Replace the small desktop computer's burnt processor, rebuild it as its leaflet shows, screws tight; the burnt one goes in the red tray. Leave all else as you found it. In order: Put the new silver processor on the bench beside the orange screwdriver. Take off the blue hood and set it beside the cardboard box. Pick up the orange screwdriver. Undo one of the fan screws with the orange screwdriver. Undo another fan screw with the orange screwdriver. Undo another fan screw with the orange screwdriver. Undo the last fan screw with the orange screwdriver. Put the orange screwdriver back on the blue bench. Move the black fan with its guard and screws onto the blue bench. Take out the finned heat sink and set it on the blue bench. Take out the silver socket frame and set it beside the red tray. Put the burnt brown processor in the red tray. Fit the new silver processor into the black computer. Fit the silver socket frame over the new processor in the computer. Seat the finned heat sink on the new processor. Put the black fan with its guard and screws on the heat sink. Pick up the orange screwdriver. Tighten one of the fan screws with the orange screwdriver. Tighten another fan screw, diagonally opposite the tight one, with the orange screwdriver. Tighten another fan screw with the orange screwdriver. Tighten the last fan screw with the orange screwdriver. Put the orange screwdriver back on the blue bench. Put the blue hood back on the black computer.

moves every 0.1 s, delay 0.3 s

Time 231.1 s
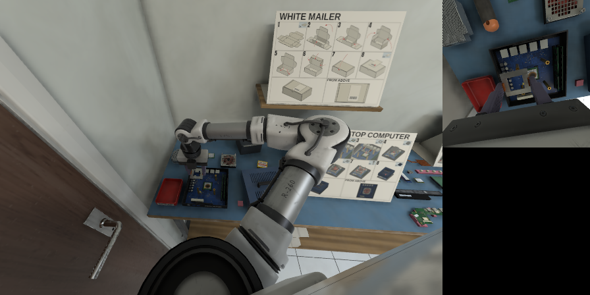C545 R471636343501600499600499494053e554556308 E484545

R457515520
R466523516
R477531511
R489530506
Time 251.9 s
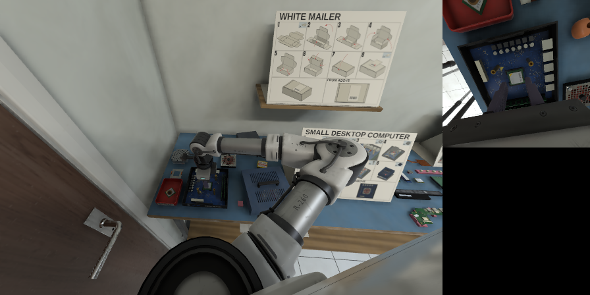C545 R484643337500600500505500600037e564564301 E484545

R465501517500541500506
R463503517500542500500e467501528
R463503517501542500505
R463503517501541500500
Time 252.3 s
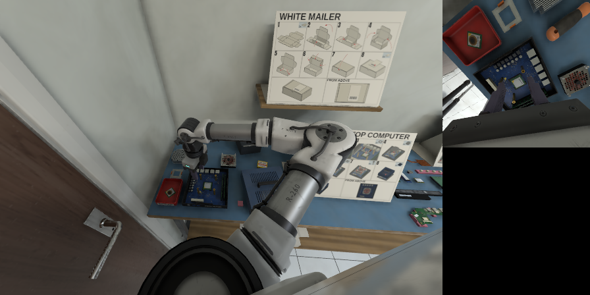C545 R474634342500600500543500590046e556558308 E484545

R464503517501541500505
R466504516501541501500
R471507514501536501500
R478510511500527500500
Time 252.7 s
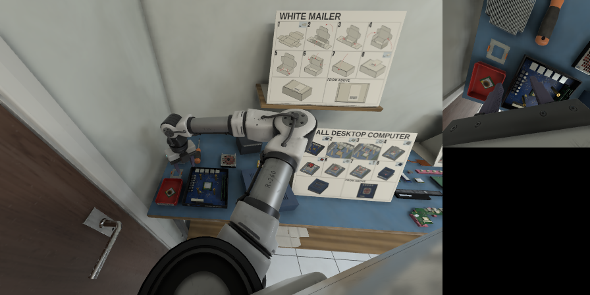C545 R459635349500600500587500550057e541558319 E484545

R485515507500517500500
R491521504
R496524502501502500503
R499522501
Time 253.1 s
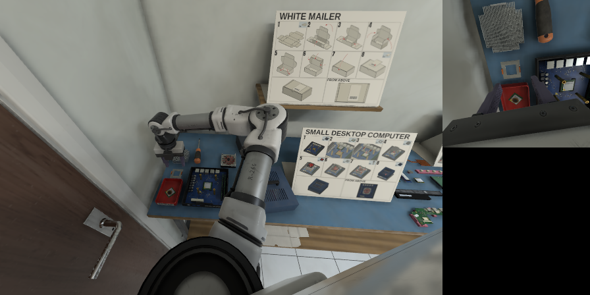C545 R447638355500600499600500501062e529559325 E484545

R500515500
R501507500
hold
hold
